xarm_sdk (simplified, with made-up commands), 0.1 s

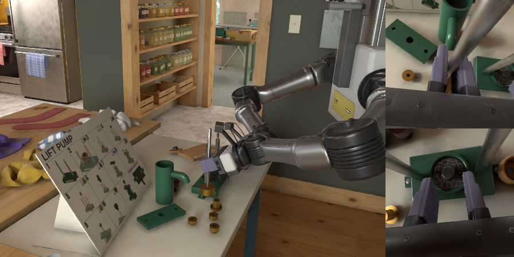R 477 67 79, 72 -23 -65, -30 -95 0, 34. L 535 227 150, 84 -30 -45, -33 -94 0, 9. Base. Camera 534 1226 617, 4 -94 -33, -100 -5 3
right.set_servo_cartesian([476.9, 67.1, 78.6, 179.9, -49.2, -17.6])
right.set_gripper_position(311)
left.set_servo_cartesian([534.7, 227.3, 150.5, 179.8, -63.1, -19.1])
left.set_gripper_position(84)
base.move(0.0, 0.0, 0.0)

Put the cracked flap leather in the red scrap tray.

right.set_servo_cartesian([502.4, 64.2, 60.6, 180.4, -49.0, -18.9])
left.set_servo_cartesian([535.2, 226.7, 150.7, 179.8, -63.2, -19.0])
left.set_gripper_position(1)
base.move(0.3, 0.1, 0.0)
